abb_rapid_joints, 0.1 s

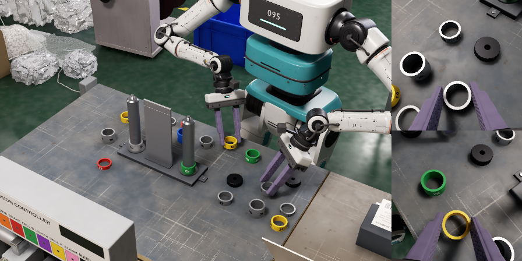R joints 37 39 -79 131 31 -71 -153, 312 -11 33, 26 43 -87, 86 -51 0, 46. L joints 12 64 -43 130 39 -59 -153, 396 217 33, 43 -26 -87, -51 -86 0, 46. Torso joints 396. Base. Camera 1425 889 1187, -57 -54 -62, -69 72 1
T_ROB_R: MoveAbsJ [37.3,38.5,-78.5,131.5,31.0,-70.9,-152.7], vmax, fine, tool0;
T_ROB_R: g_MoveTo 46.3;
T_ROB_L: MoveAbsJ [12.5,64.4,-43.2,129.8,39.1,-58.5,-152.8], vmax, fine, tool0;
T_ROB_L: g_MoveTo 46.1;
Set_torso [395.8];
Set_base [0.0,0.0,0.0];

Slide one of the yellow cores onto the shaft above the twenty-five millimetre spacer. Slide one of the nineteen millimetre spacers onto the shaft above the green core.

T_ROB_R: MoveAbsJ [40.7,40.7,-73.8,134.2,38.0,-73.8,-153.6], vmax, fine, tool0;
T_ROB_R: g_MoveTo 41.3;
T_ROB_L: MoveAbsJ [19.0,60.8,-42.6,132.4,42.5,-67.4,-152.0], vmax, fine, tool0;
T_ROB_L: g_MoveTo 42.4;
